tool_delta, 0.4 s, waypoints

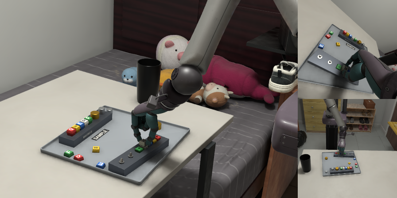R 16 619 1105, 0 100 0, -79 0 62, 7, tips 15 31 124, 15 61 125, 7 44 71, -10 40 63, -21 39 57. Base. Camera 675, 2 41 91, 100 -5 0

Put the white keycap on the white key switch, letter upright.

R500500505500500500497t500503500i500498500m500500500r500500500l500500500
